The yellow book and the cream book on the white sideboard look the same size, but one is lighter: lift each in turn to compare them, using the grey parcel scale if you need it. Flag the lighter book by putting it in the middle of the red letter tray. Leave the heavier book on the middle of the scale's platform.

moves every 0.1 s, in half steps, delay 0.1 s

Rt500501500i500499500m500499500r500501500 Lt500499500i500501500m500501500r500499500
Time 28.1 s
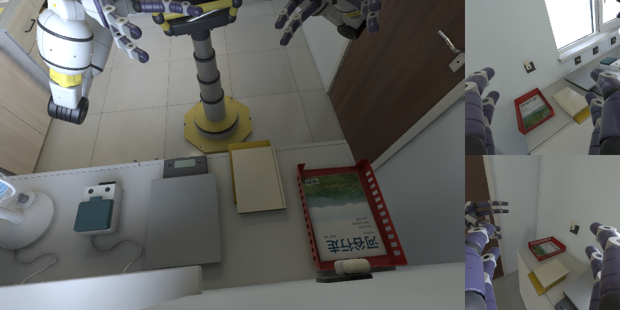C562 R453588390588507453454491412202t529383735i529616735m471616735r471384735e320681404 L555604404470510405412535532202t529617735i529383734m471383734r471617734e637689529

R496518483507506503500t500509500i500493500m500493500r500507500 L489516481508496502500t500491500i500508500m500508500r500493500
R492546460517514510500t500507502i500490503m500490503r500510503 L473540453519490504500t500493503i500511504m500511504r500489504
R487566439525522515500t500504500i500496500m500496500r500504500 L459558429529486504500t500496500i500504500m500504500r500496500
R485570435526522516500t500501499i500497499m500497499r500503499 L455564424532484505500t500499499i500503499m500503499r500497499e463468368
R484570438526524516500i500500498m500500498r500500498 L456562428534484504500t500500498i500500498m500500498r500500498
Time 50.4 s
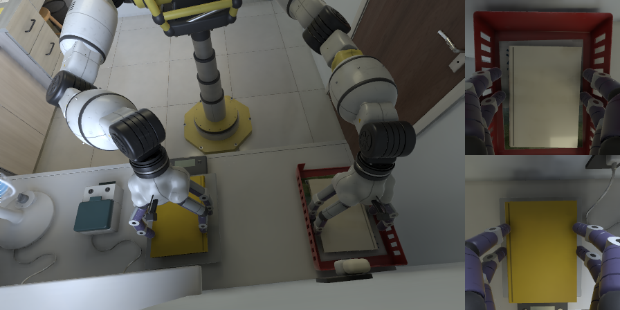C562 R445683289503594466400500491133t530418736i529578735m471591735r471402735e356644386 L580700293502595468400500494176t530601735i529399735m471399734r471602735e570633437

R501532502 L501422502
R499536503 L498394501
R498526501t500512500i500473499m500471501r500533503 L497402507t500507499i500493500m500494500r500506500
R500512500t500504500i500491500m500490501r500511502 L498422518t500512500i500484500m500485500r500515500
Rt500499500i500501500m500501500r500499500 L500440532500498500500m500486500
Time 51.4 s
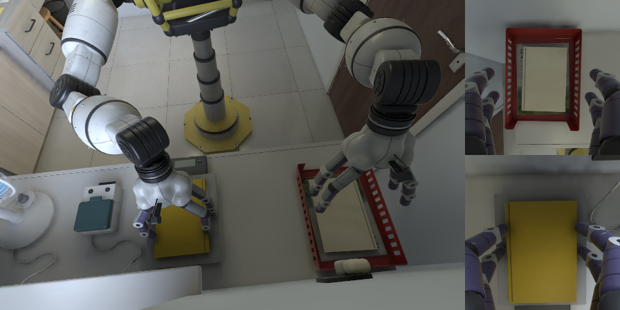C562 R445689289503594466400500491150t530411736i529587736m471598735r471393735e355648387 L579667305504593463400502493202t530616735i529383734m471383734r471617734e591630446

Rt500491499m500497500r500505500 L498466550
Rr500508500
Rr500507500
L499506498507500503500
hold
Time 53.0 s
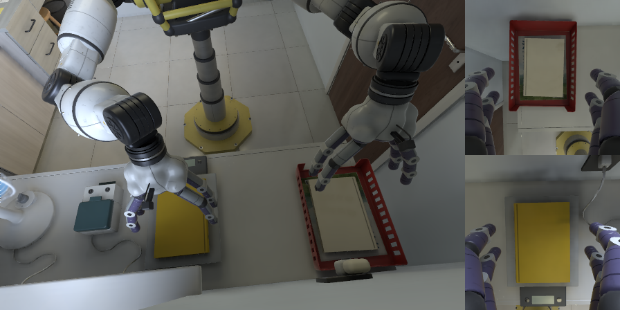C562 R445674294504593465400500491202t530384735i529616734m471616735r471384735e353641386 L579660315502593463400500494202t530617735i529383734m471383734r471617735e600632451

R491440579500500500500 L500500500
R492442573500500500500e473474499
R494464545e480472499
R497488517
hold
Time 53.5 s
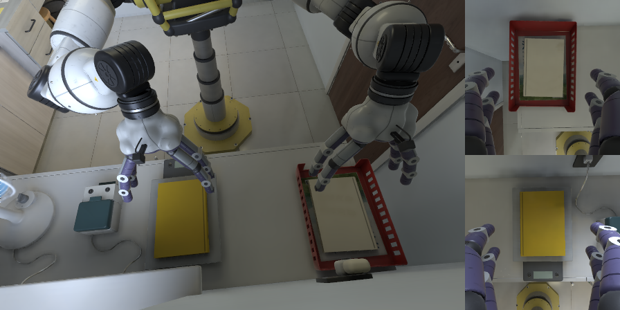C562 R443659311504592460400501491202t530383735i529617734m471617735r471383735e344638386 L579660315502593463400500494202t530617735i529383734m471383734r471617735e599632451

hold
hold
R500498500
hold
hold
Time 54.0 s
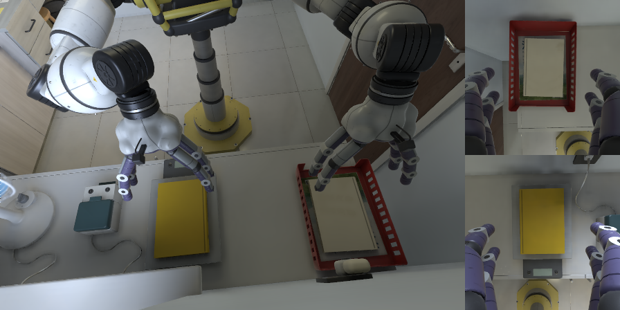C562 R443659311504593463400500491202t530383735i529617734m471617735r471383735e345637386 L579660315502593463400500494202t530617735i529383734m471383734r471617735e599632451

hold
hold
hold
hold
hold
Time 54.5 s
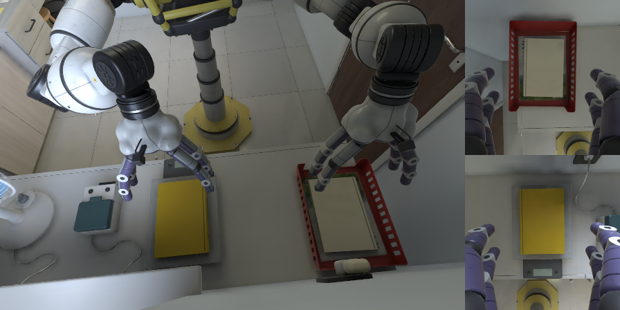C562 R443660311504593463400500491202t530383735i529617734m471617735r471383735e345637386 L579660315502593463400500494202t530617735i529383734m471383734r471617735e599632451

hold
hold
hold
hold
hold
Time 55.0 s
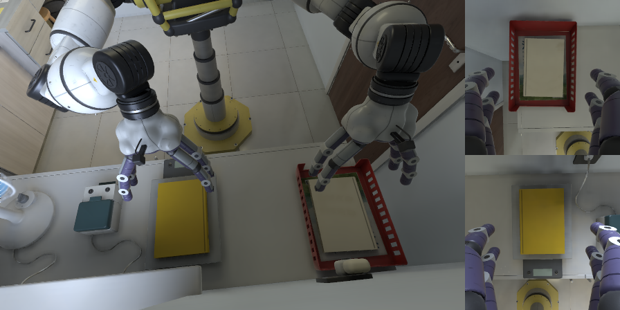C562 R443660311504593463400500491202t530383735i529617734m471617735r471383735e345637386 L579660315502593463400500494202t530617735i529383734m471383734r471617735e599632451

done
